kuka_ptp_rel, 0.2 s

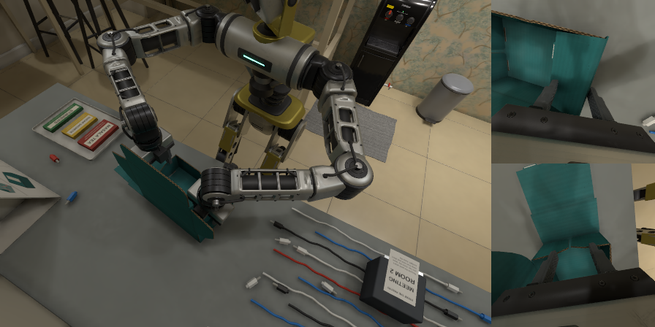R joints 89 24 -89 89 89 -91 -24, 467 -75 931, -1 0 -100, -100 2 1, 60. L joints 84 36 -85 87 93 -83 50, 494 126 924, -1 -19 -98, 2 98 -19, 57. Torso joints 389. Base. Camera 684 328 1579, -49 -26 -83, -57 82 8

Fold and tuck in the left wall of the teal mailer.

R: PTP_REL {A1 0.12, A2 -0.02, A3 0.07, A4 -0.02, A5 0.11, A6 -0.13, A7 0.00}
L: PTP_REL {A1 1.53, A2 -3.55, A3 -3.76, A4 -0.48, A5 -4.06, A6 -2.47, A7 3.51}
L: GRIP(56.4)
SET_torso({t1 -1.3})
